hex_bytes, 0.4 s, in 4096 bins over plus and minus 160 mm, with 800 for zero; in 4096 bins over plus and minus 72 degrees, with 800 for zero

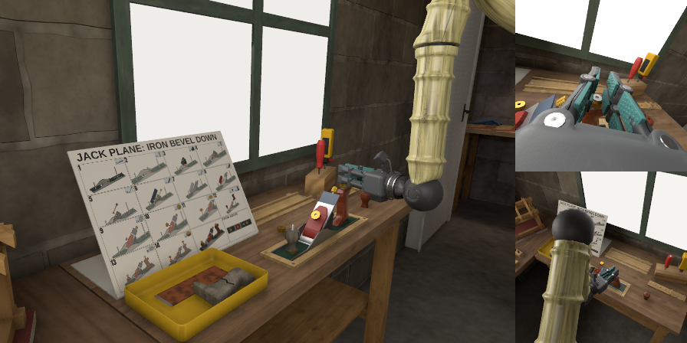R 260 269 1019, -57 4 82, 82 0 57, 16. Base. Camera 426, 1 26 97, 100 -3 0

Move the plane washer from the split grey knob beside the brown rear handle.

7E07FF800800800800B99800800800
